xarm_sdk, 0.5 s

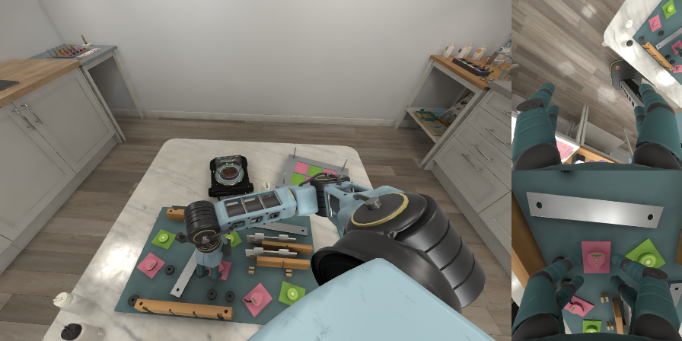R 346 -122 59, 0 0 -100, 55 -84 0, 41, tips 19 -29 132, 19 28 131, -19 29 131, -19 -28 132. L 358 372 475, 0 0 -100, -19 -98 0, 112, tips 19 66 131, 19 -66 131, -19 -66 131, -19 66 131. Base. Head -43 46. Camera 112 -54 654, 51 -48 -71, -68 -73 0
right.set_servo_cartesian([345.9, -122.1, 59.1, 180.0, 0.1, 33.2])
right.set_gripper_position(309)
right.move_thumb(18.6, -28.8, 131.6)
right.move_index(18.6, 28.0, 131.1)
right.move_middle(-18.6, 28.5, 131.5)
right.move_ring(-18.6, -27.9, 131.5)
left.set_servo_cartesian([357.8, 371.9, 475.4, -179.9, -0.1, -10.9])
left.set_gripper_position(850)
left.move_thumb(18.6, 66.1, 131.0)
left.move_index(18.6, -66.1, 131.0)
left.move_middle(-18.6, -66.1, 131.1)
left.move_ring(-18.6, 66.1, 131.0)
base.move(0.0, 0.0, 0.0)
head.move(-43.0, 45.5)

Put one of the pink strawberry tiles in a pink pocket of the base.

right.set_servo_cartesian([345.2, -121.8, 36.4, 180.0, 0.1, 33.2])
right.set_gripper_position(311)
right.move_thumb(18.6, -28.6, 131.5)
right.move_index(18.6, 28.1, 131.4)
right.move_middle(-18.6, 28.6, 131.4)
right.move_ring(-18.6, -27.6, 131.5)
left.set_servo_cartesian([358.3, 372.2, 475.1, -180.0, -0.1, -10.9])
base.move(0.0, 0.1, 0.0)
